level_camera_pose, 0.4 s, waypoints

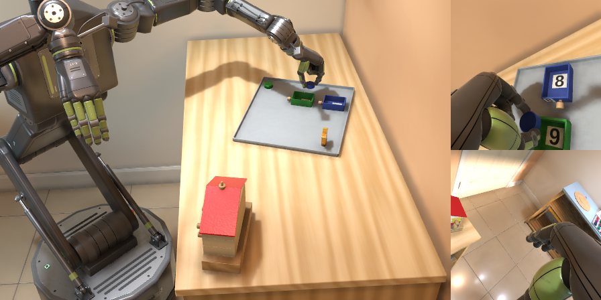R -299 640 946, 0 100 0, 43 0 -90, 96, tips 15 -12 123, 21 106 124, 4 106 125, -13 107 122, -28 104 102. L 237 928 1552, 0 100 0, -96 0 -29, 12, tips 15 -28 124, 15 -66 125, 7 -44 66, -10 -41 58, -21 -40 53. Base. Camera 1000, -3 61 79, 100 4 0
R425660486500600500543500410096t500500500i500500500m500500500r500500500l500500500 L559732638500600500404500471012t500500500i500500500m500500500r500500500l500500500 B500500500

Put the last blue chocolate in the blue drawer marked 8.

R425660486500600500543501410096 L576736629501600500404501471000t501487496i502513496m500499496r500500499l500499499
